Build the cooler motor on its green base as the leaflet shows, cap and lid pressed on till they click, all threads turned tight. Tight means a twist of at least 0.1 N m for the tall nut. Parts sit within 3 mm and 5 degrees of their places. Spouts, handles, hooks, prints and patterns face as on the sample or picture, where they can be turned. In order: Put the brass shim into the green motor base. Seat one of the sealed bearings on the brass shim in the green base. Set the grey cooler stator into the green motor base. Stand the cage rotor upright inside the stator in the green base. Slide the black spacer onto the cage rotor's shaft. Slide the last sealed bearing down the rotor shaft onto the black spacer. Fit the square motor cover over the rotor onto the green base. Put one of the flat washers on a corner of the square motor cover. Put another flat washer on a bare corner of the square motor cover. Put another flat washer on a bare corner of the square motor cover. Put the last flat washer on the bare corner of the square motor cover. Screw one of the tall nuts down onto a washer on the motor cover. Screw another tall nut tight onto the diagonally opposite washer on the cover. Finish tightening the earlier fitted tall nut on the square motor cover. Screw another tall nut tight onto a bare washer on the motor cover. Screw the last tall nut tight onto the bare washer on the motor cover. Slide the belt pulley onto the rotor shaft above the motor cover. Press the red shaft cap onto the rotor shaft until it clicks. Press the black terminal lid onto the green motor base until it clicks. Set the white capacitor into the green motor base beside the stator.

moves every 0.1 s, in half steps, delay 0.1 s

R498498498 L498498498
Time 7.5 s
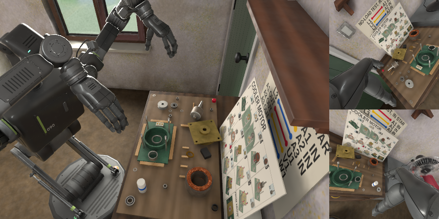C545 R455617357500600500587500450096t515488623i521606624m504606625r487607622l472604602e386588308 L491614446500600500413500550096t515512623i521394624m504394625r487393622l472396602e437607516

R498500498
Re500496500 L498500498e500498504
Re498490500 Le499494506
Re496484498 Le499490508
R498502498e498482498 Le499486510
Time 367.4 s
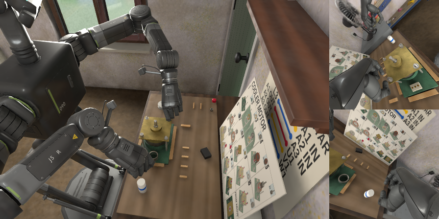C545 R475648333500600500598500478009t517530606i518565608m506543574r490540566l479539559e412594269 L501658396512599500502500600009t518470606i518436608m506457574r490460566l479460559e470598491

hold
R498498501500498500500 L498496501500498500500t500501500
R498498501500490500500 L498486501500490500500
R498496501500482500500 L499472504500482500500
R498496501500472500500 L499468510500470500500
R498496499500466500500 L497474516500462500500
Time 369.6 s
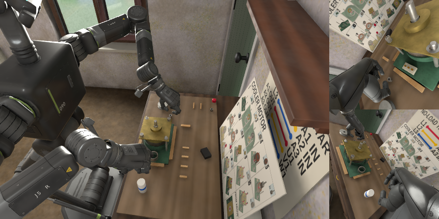C545 R475648333500600500589500546009t517530606i518565608m506543574r490540566l479539559e400600264 L502679422507599510414500552010t518471606i518436608m506457574r490460566l478461560e464603503

hold
hold
L499500502
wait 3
L500502500498488499500
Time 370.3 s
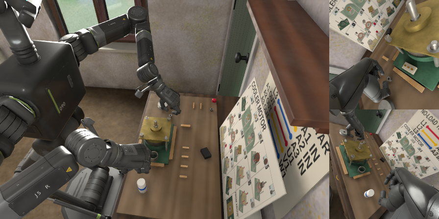C545 R475648333500600500589500546009t517530606i518565608m506543574r490540566l479539559e400600264 L502680422506599511414500551010t518471606i518436608m506457574r490460566l478461560e464603503

L500508500498478499500
L498516499500474500500
L500520500500478500500
L500526500
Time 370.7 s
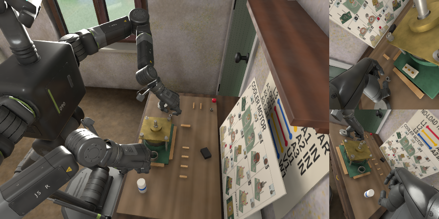C545 R475648333500600500589500546009t517530606i518565608m506543574r490540566l479539559e400600264 L502682422504599511408500539010t518471606i518436608m506457574r490460566l478461560e466605501

L498526499
L498516501
hold
L499500502
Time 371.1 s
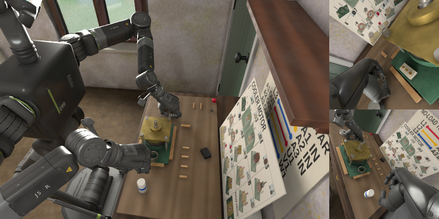C545 R475648333500600500589500546009t517530606i518565608m506543574r490540566l479539559e400600264 L502687422504599511407500536010t518471606i518436608m506457574r490460566l478461560e467609499

L498500501500498500500
hold
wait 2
L499498502t500495500i501505500
hold
